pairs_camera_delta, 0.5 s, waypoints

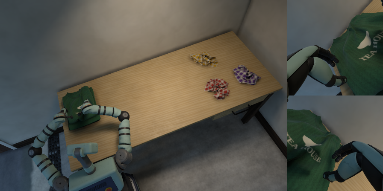R -457 91 1703, 5 41 91, -36 -84 40, 38, tips 13 14 105, 18 64 105, 4 64 105. L -629 156 1683, 5 41 91, 37 84 -40, 37, tips 13 -15 104, 18 -65 106, 3 -65 106. Base. Camera 2394, -9 -50 -86

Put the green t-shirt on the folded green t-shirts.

R: position x=+18 y=+61 z=+6 rotation rx=+3.0 ry=-1.2 rz=+0.4 grip=+1 thumb thumb_x=+0 thumb_y=+0 thumb_z=+0 index index_x=+0 index_y=+0 index_z=+0 middle middle_x=+0 middle_y=+0 middle_z=+0 | L: position x=+25 y=+59 z=+7 rotation rx=+3.1 ry=-0.8 rz=+0.5 grip=-1 thumb thumb_x=+0 thumb_y=-1 thumb_z=+0 index index_x=+0 index_y=+0 index_z=+0 middle middle_x=+0 middle_y=+0 middle_z=+0 | base forward=+0 left=+0 turn_left=+0.0
